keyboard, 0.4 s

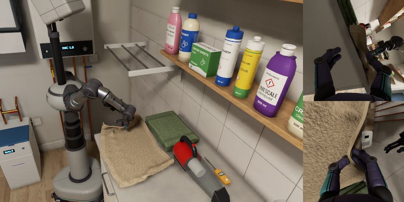R -116 793 1013, -20 89 41, -39 -45 80, 0, tips 0 -6 97, 8 4 98, -8 0 97. L -146 820 1206, 74 8 -67, -28 -87 -41, 45, tips 0 29 96, 8 -28 97, -8 -28 97. Camera 843, 3 51 86, 100 -6 0

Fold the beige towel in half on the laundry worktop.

R> d26 s53 k5 q1 l3
